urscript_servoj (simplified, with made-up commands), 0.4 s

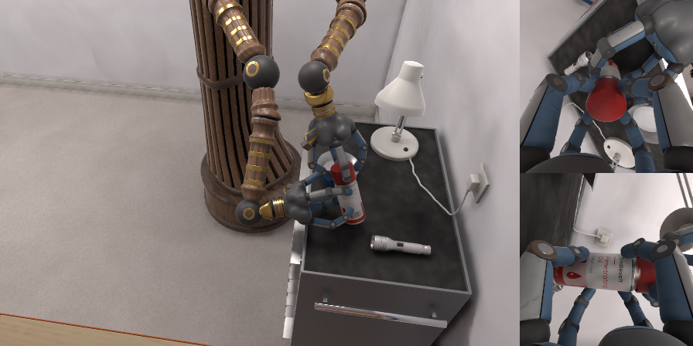R joints 5 77 135 48 149 110 72, 884 -286 1071, 49 86 13, 29 -30 91, 80, tips 0 -51 177, 50 -5 177, -5 49 178, -48 6 177. L joints -20 93 -105 44 -105 73 -50, 854 -279 1146, 48 7 -88, -41 -86 -29, 58, tips 0 39 178, 39 0 178, 0 -39 178, -39 0 178. Torso joints 456. Camera 1356 -938 2005, -54 40 -74, 59 80 0
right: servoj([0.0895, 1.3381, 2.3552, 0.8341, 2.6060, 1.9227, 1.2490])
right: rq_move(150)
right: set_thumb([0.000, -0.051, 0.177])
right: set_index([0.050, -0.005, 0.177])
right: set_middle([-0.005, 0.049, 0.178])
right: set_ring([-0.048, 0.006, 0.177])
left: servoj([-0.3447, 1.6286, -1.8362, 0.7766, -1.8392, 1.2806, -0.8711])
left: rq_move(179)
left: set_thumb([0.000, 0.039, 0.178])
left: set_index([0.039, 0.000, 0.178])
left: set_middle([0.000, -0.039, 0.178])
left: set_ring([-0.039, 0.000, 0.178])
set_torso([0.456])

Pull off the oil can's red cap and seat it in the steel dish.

right: servoj([0.0921, 1.3359, 2.3551, 0.8280, 2.6064, 1.9224, 1.2496])
right: rq_move(169)
right: set_thumb([-0.001, -0.027, 0.168])
right: set_index([0.014, 0.020, 0.160])
right: set_middle([0.020, 0.015, 0.160])
right: set_ring([-0.015, -0.020, 0.160])
left: servoj([-0.3199, 1.6707, -1.8263, 0.8509, -1.8273, 1.3216, -0.8423])
left: rq_move(198)
left: set_thumb([0.000, 0.013, 0.165])
left: set_index([0.004, 0.000, 0.159])
left: set_middle([0.000, -0.003, 0.158])
left: set_ring([-0.004, 0.001, 0.158])
